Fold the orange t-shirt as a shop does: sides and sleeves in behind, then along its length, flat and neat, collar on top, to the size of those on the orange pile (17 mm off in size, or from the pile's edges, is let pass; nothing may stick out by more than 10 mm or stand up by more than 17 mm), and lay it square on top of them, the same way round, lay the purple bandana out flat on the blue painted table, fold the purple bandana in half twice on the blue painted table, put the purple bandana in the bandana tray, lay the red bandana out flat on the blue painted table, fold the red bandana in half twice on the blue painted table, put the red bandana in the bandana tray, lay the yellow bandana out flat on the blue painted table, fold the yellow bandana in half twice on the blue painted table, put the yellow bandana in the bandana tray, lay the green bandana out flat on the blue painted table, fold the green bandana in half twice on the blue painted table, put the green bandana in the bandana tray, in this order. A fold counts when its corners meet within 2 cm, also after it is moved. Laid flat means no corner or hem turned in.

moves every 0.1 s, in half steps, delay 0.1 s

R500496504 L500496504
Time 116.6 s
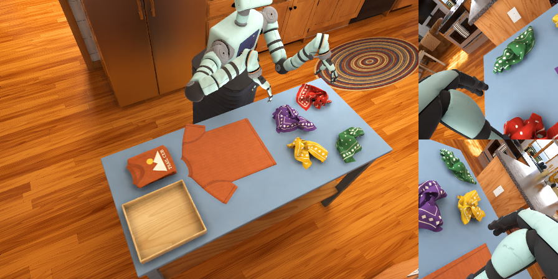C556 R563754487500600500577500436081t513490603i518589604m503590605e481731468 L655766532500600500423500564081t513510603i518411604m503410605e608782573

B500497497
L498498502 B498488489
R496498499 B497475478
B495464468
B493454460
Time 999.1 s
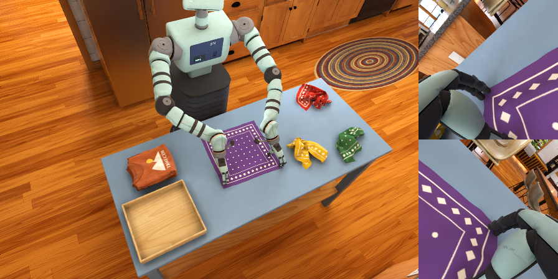C556 R517817408501600497521497402081t513493603i518589604m503589605e447747459 L585816430501600497434503575070t513502605i518419605m503420605e580753521

hold
hold
hold
Lt500501500
hold
Rm500499500
hold
hold
Rm500499501
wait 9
Rm499499500
hold
hold
hold
R498500500t500501500m500499500
R500502500
R500502498
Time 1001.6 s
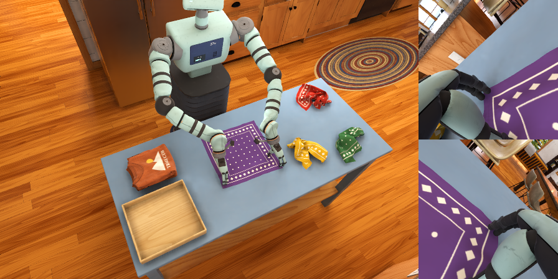C556 R517817408501600498521498402081t513493603i518589604m503589605e447747459 L585816430501600497434503575070t513502605i518419605m503420605e580753521

R500502498 Lt500501499
hold
Rm500501501
R500502498
hold
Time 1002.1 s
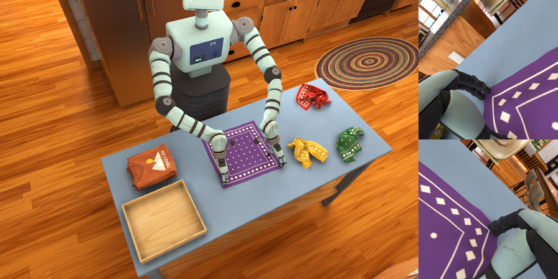C556 R518817408501600498521497402081t513493603i518589604m503589605e448747460 L585816430501600497434503575070t513502604i518419605m503420605e580753521

hold
R498502502m501500500 Lt500500501
hold
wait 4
R500498502 L500500502
R500494502 L500496502500500500500
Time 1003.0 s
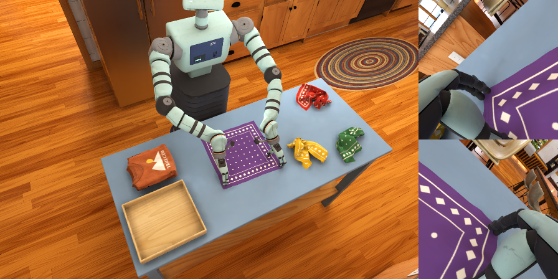C556 R518817407501600497521497402081t513493603i518589604m504590605e448747460 L585816430501600497434503575070t513502605i518419605m503420605e580753521

R500486500502500500500 L498488502502500500500
R498478502504500501500t500498501 L499480504502500500500
R499476504t499496501 L499476504502500500500
R499478504502500500500t499506502i500497501m500497500 L499478504502500500500t500498500i500503500m500503500
R499480504t500515501i500492501m500492500 L499480506502502502500t500492500i500508500m500508500
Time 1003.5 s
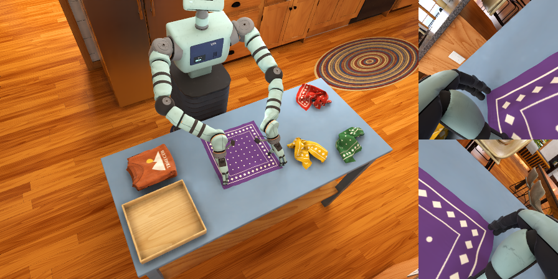C556 R518814407500600500521500402081t513491604i518589604m504590605e447745459 L585814430501600499434501575070t513503605i518419605m503420605e581751520

R497482506500498500500t500512501i500488501m500488500 L497482510500504502500t500489500i500512500m500512500
R494482513500496500500t500509500i500488500m500489500 L496482515500506500500t500489500i500512500m500512500
R492482517500496500500i500490500m499488500 L495482521500508500500t500490500i500511500m500511500
R489480522500496500500t500501498i500489500m499488500 L491480527500508500500t500491500i500505500m500505500
R487480526500494500500t500506499i500489500m500488500 L492480531500508500500t500497500i500504500m500504500
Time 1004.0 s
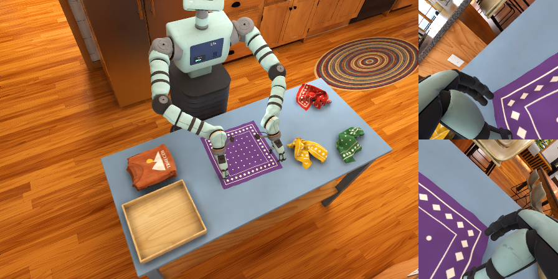C556 R516809409500600500523500403057t513505605i518574605m504576605e444742458 L585809433501600500438500578045t513491605i518433605m503433605e586749523

R485482528t500509500i500491500m500495500 L490482533500510500500t500497500
R486482530500496502500t500510500m500495500 L488482536500510500500t500500499
R484480532500494502500t500502500 L489482538500510500500t500493499i500505499m500503499
R482480532502494500500t501506499i500494499m500494499 L489482540502512502500t500499500i500501500m500501500
R482482534502496500500t500502500i500500499m500498500 L489482542502512502500t500499500m500499500e530486527
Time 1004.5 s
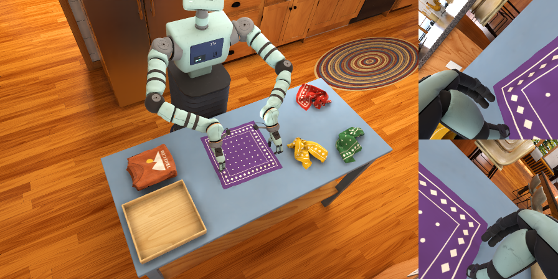C556 R513805416500600500527500404038t512514605i518563606m503565606e436739457 L582805440501600499444501583036t513486604i518437605m503437605e596748531

R482482536500496500500t500505499i500497499m500498499e478484499 L487482542500512500500i500498500m500499500
R482484534500496500500t499500500i500503500m500501500e480484500 L487484542500512500500m500499500
R482484532500496500500 L489484542500510500500i500499500
R484484532502496500500t500499500 L489484538500510500500
R484486530502496502500t500499500 L488488536502510502500
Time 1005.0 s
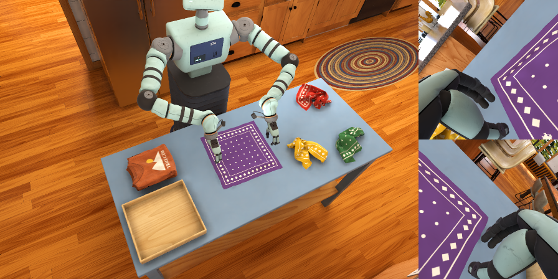C556 R508800426500600500532500405032t512517604i518562605m503562605e428735457 L579800453501600499455501589034t513484604i518438605m503437605e604744539

R485488528500496502500 L490488533502508502500
R487488526500496500500 L492488529500506500500
R489490522 L491490525500506500500
R490492517500498500500 L493492521502506500500
R494494513 L494494517
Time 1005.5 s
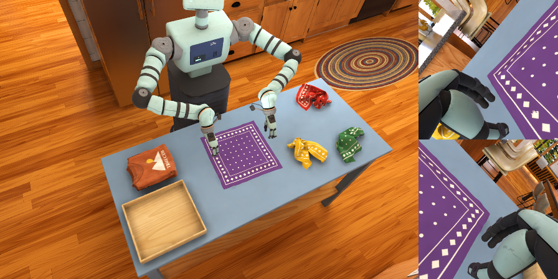C556 R504798433500600500535500406034t512516604i518562605m503563605e424733458 L576798461501600499462501592034t513484604i518437605m503437605e608743545

R497494508 L497494510500502500500
hold
R498496502
L498498502
hold
hold
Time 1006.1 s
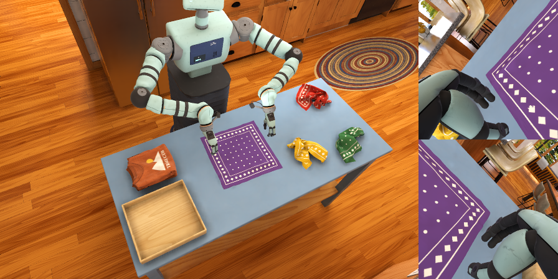C556 R503797434500600500536500407034t512516604i518562605m503563605e423732458 L576797463501600500464500593034t513484604i518437605m503437605e609742546

hold
R502504500 L498502498
R508510497 L497510494
R511518495 L499518488
R515526492 L498524484
R517530490498498498500 L496528484498500500500
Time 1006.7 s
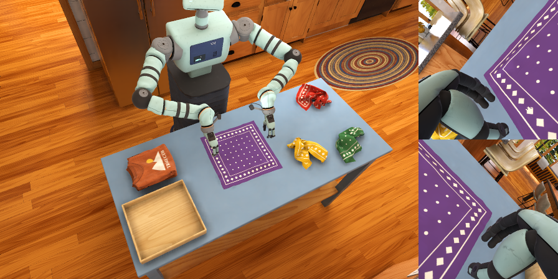C556 R505800433500600500536500407034t512516604i518562605m503563605e424734458 L575800461501600500464500593034t513484604i518437605m503437605e608744545

R515530490 L496530484
R511530493 L497528488498502500500
R508526497 L497524492
R504522500 L498520498
R500520502 L498518500
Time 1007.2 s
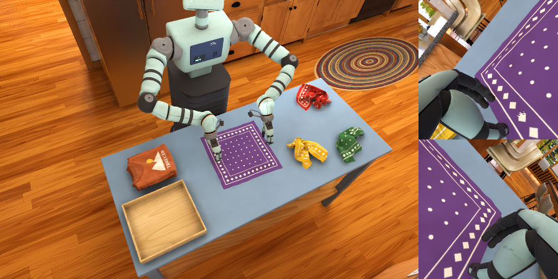C556 R509809431500600500536499407034t512516604i518563605m503563605e429740458 L575809457500600499464501593034t513484604i518437605m503437605e604749543

R498518502 L498518502
R498516502e508508499 L498518502
R500516502e508506499 L500516502
R500512502 L500514502
R500506502 L500508502
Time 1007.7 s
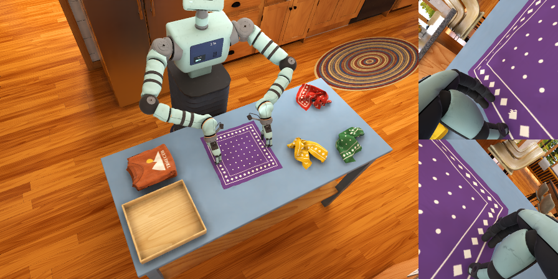C556 R509815431500600499536499407034t512516604i518563605m503563605e430744458 L574814457500600499464501593034t513484604i518437605m503437605e603753542

R498504502 L498504502
hold
R498498502 L498498502
hold
hold
R500498502498500498500 L498496502498498500500
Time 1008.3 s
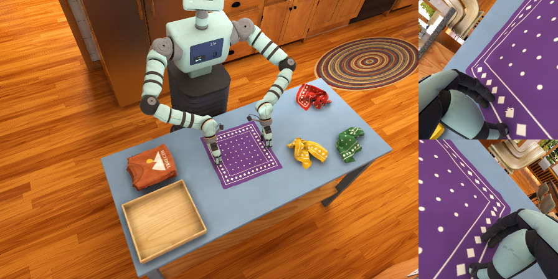C556 R509816431500600499536499407034t512516604i518563605m503563605e430744458 L575816457500600499464501593034t513484604i518437605m503437605e603754542

R500498500
R500496498496498500500 L500496502498498498500
L500498502498498498500
R500496500498500498500 L498498502498498500500
hold
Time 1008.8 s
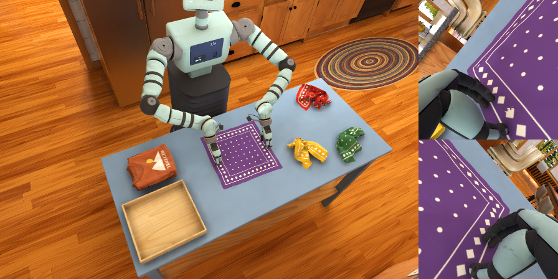C556 R509816430501600497537497407034t512516604i518563605m503563605e430745458 L575816457501600497463503593034t513484604i518437605m503437605e603755543

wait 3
R500500502 L500500502
R500502502 L500502502
R498506502 L500504502
hold
L500504500t500501501
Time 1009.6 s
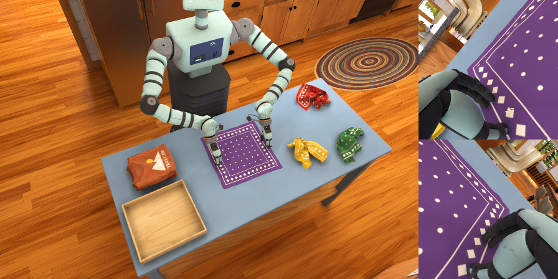C556 R509816430502600497537496407033t512516604i518563605m503563605e430745459 L575816457501600497462503593034t513483604i518437605m503437605e603755543

R500504498t501499501
hold
hold
Rt502499501 L500502502
R498504502t501502500i500498500m500498500 Lt500499500i500502500m500502500
Rt501504500m500499500 Lt500494499i500504500
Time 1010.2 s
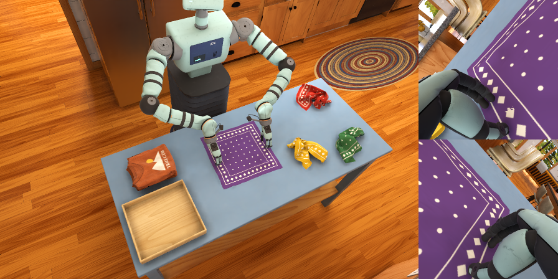C556 R509816430502600497537497407034t512516605i518563605m503563605e430745458 L575816457500600497462503593034t513483605i518437605m503437605e602755543

Rt501510498i500495499m500497499 Lt500488498i500507499m500504499
R500502500t502516497i500491499m500495499 Lt501484497i500509498m500504499
Rt501511498i500494499m500496499 L500500500t501486497i500508498m500505499
R498502500t500497501i500502501m500500501
Rt499491502i500504501m500501501 L498498502t500498500i500502500m500503500
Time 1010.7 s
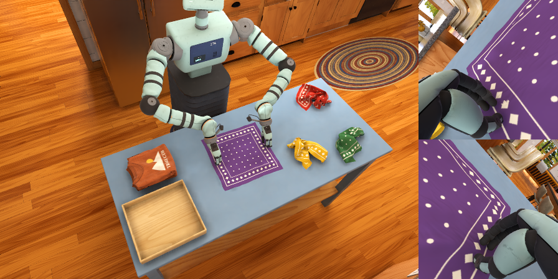C556 R509817430501600497537497407015t513529602i518554604m503558604e430745459 L575817457501600497462503593011t514469602i518447603m503443604e603755543

R498502502t499489502 L498500502t499503501i500499501
Rt499489502 L498500502t499505502i500498501
Rt500490502
Rt500490502 Lt499505502i500498501m500500501
Rt500490502 L498502500
hold
Rt500491501 L500504502t500505501
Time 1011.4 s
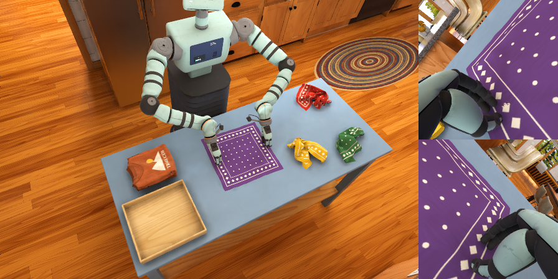C556 R509816430502600497537496407024t513522604i518558605m503559605e430745458 L575817457501600497462503593011t513469603i518447605m503445605e602755543

Rt500497501i500498500m500498500 L500504502
R498504502t500503500m500499500 Lt500506501
Rt501510498i500495499m500497499 Lt500507502i500497501m500499501
R498504500t502516496i500491498m500495499 Lt500508502m500498501
Rt501512497i500494499m500496499 L500502502t500506502i500498501m500500501
Rt501510497i500494498m500496499 Lt499507502
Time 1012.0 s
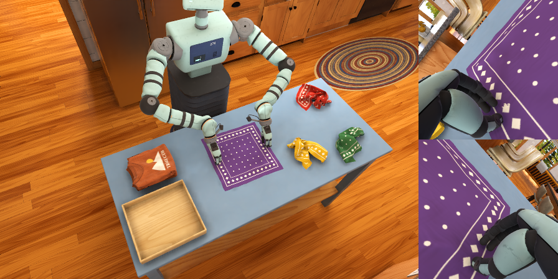C556 R509816430502600497537497407015t513527603i518554604m503556604e430745459 L575817457501600497462503593012t513470603i518447605m503445605e602755543

Rt500507498i500495499m500496499 Lt499508502
R498502502t500505499i500497499m500497500 L499504504t499509502
Rt500502500i500498500 Lt499509502
Rt500500501i500499500 Lt499510502i500498500
Lt500506501i500501500
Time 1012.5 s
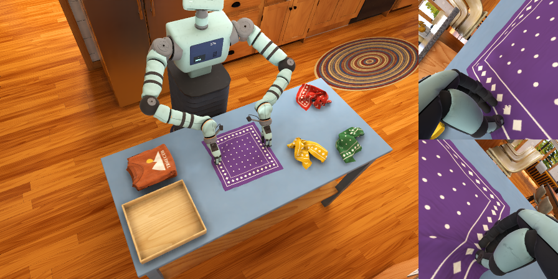C556 R509817430502600496537496407005t513534602i518550604m503552604e430746459 L575816457501600497462503593014t513473604i518446605m503446605e602755543

R500504502t500501500i500498500 L500504502t500499500i500504499m500502499
Rt500499500i500499500 Lt501493498i500507498m500503499
Lt501489497i500508498m500504499
R498502502 Lt501488497i499507498m500504499
R498502502t501505499i500496499m500497500 L500504500t501490497i499506498m500504499
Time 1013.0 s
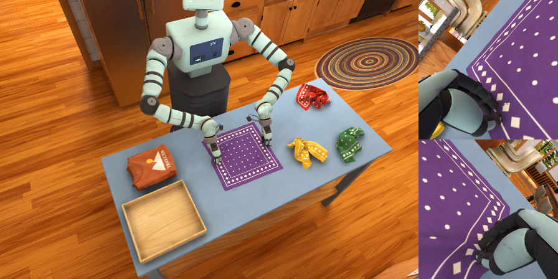C556 R509817430502600496537496407005t513533602i518550604m503552604e430746459 L575817457501600497462503593004t514467602i518452604m503449604e602755543

Rt501509497i499493498m500496499 Li500505498m500503499
Rt501510497 Lt501494498m500503500
Ri500493498m500496499 Li500505499
Rt502509497i500492498 L498502502
Lt501494498i499505499m500502500
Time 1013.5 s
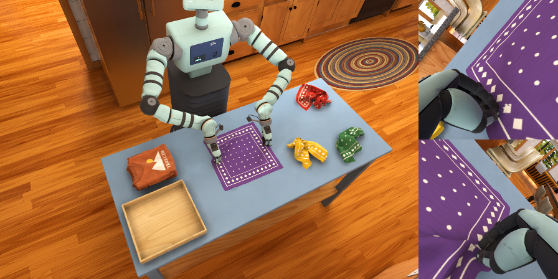C556 R509817430502600496537496407001t512536602i518549604m503549604e430746459 L575817457501600497462503593000t513462601i518455603m503453603e602755543

Rt502507497i499493498m500497499 Li500506498
Rt502506498 Lt501493498
Ri500495498 Lt501493497i500506498m500501500
R500498500t500492504i501503502m500502502 L500498500i499506498m500501500
Rt500496503i501500501m500499502 Lt501492497m500502500
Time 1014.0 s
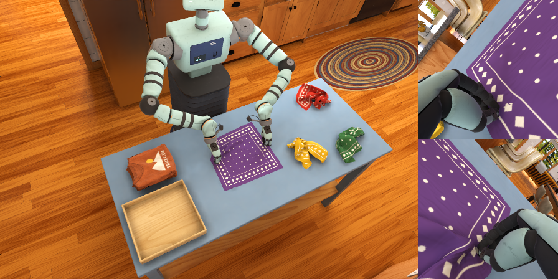C556 R509817430502600496537496407000t513539601i517546604m503546603e430746459 L575817457501600497462503593000t513462602i518455604m503455603e602755543

Rt500497503i500499502 Li499507498
R498500502t500500502i500497501m500497501 L498498502
Rt500502501i500496500m500496500 Lm500502499
Rt500504500i500494499m500495500 Lt502491496i500508497
Ri500494498m500495500
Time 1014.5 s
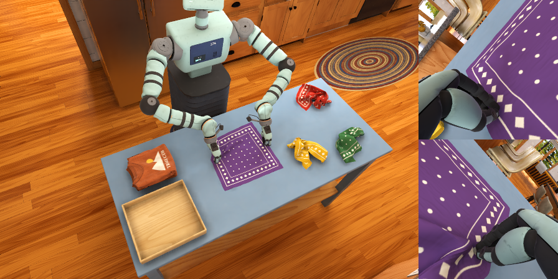C556 R509816430502600496537496407000t512537605i518545606m503544605e430746459 L575817457501600497462503593000t512461602i517455604m503456604e602755543

Ri499493498m500495500
Rt501505498i499494498m500498499
Rt502513496i498490496m501496498
Rt503520493i498485494m501494497
R498500502t502517493i498488495m501496497 Lt502493498i499506498m500501500
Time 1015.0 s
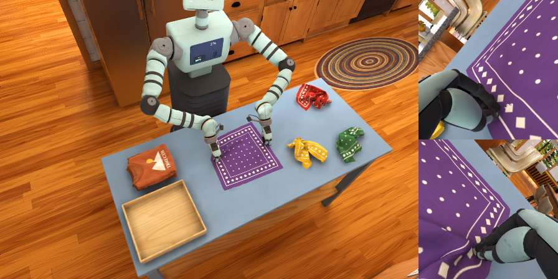C556 R510816430502600496537496407000t512538605i518542605m503540605e430745459 L575817457501600497462503593000t512461602i518456604m503456603e602755543

R498498500t502504498i500498499m500503500 L500496502t501501500i499500499m500497501
R498492500t502492500i501507501m500510501 L500490502t500510502i500493501m500492502
R498484502t501488500i501510501m500512501 L498486500t500513502i500491501m500491502
R498480502t501488500i501509500m500510500 L498484502500500498500t500511502i500493501m500493501
R499480504i500506499m500506500 L498484502
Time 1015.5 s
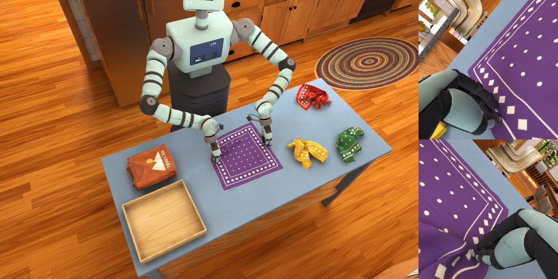C556 R509814430502600497537496407005t513532605i517550606m504549606e430745458 L575815456501600497462503593009t513470604i518449605m503449605e603755543

R499478504500498500500t500498500i500500499m500501500 L498484502t500505501i500496500m500496500
R499476504500496502500t500495500i500504499m500505500 L500486502t500509500i500491500m500492500
R497474508500490502500t500491500i500508500m500509500 L500488502t500514500i500486500m500487500
R494472513502486500500m500508500 L498490502t500517500i500483500m500486500
R492470517502480500500 L498490502t500519500i500482500m500484500
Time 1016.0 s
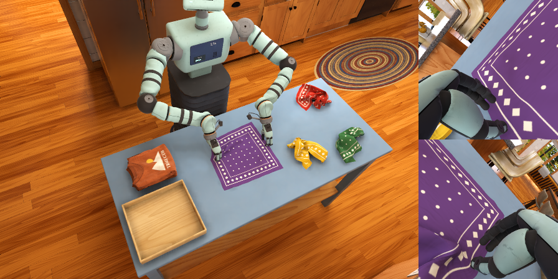C556 R509809431501600497542497409023t513522605i518557605m504557605e428741458 L575812457501600497463503593033t512483605i518437605m503438605e603753543

R491470521502476502500 L499488504t500516500i500485500m500484500
R489474522502476502500 L499488504
R491478521502474502500 L499488504
R491484523502474502500t500496500i500504500m500504500 L499490504
R491492521502474502500t500494500i500506500m500506500 L499490504
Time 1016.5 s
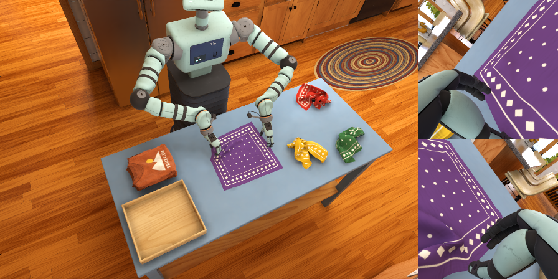C556 R506802436500600499562499421030t513518605i517561606m504560605e421735458 L574810457501600497462504593069t512502605i518420606m503420605e604752543

R493496521502474500500 L499490504
R495498525502472500500e486486502 L499490504500498500500
R495498527500468500500 L499490504
R495498527500466500500 L499490504
R498498531500464500500 L499490504
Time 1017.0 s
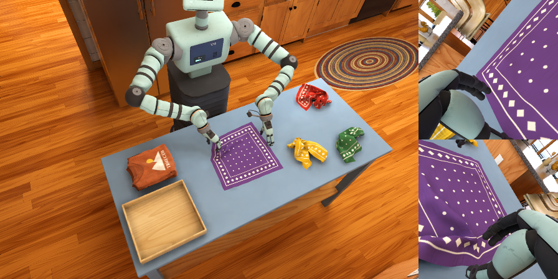C556 R505802442500600499579500439041t513512605i518566606m504566605e416732459 L574808458501600497462503592069t512502605i518420606m503420605e605751543

R498496532500462500500 L499490504
R500496530502462500500 L499490504
R500498530502462500500 L499492504
R500498530500462500500 L499492504
R500498532500464500500 L499492506
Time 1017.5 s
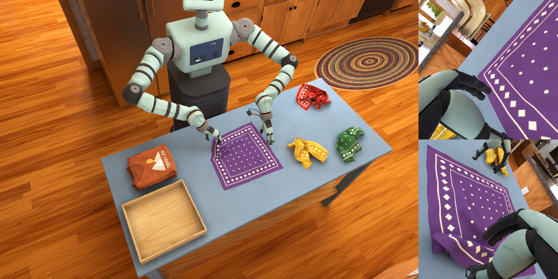C556 R505802451500600500597500474042t513512605i518566606m504566605e414729460 L574806458501600497462503592069t512502605i518420606m503420605e605750543

R502496530500466500500 L499492506
R501496528500468500500 L499492504
R501498526500470500500
R503498524500472500500 L498494502
R502498520500476502500
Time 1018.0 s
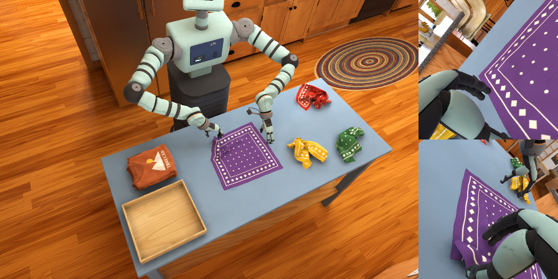C556 R505802458501600500600499505042t513512605i518566606m504566605e416726459 L574805459501600497462503592069t512502605i518420606m503420605e605750544

R500498518500482500500 L499494504
R502496514500486500500
R501496510500492500500
R499498506500496500500
hold
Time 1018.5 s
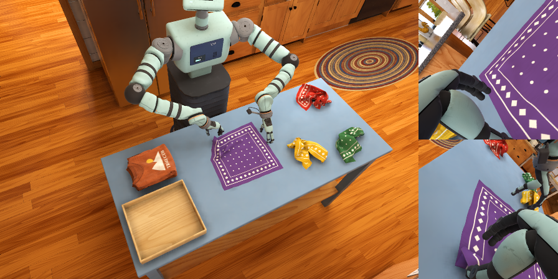C556 R506802461500600500598500519042t513512605i518566606m504566605e417727459 L574804459501600497462503592069t512502605i518420606m503420605e606749544

hold
hold
R502500500500494500500t500497500i500503500m500503500
R505502495500486500500
R511506489500478500500
R512510486502470498500
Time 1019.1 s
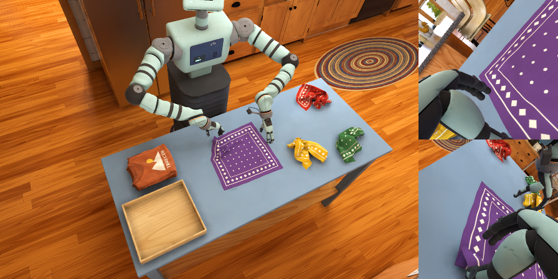C556 R506802460500600500597500524045t513510605i518568606m504568605e418729459 L573804459501600497462503592069t512502605i518420606m503420605e606749544

R514512484502464498500
R516514484500464498500e538534495
R514514486500468498500
R513514488500472498500
R507512493500482498500
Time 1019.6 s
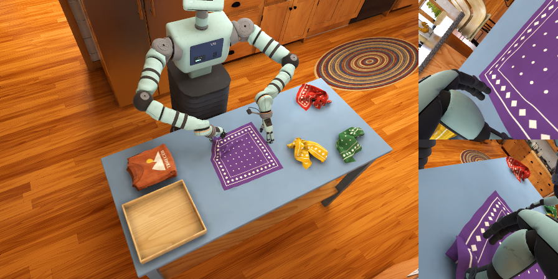C556 R510807456501600502585498553047t513509605i518569606m504569605e425738458 L574804459501600497462503592069t512502605i518420606m503420605e606749544

R502512498500492498500
R500512500
R500510500
R500510502
R498512502
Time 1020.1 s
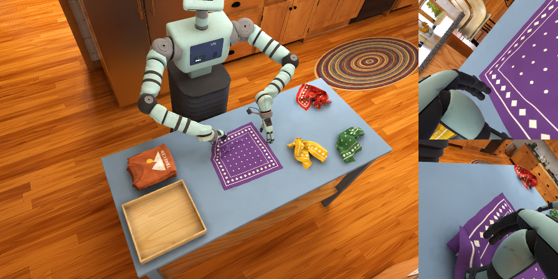C556 R511811454503600502580497560047t513509605i518569606m504569605e428743458 L573804459501600497462503592069t512502605i518420606m503420605e606749544

R498512502
R498510502
R498508502
R500508502
R500506502
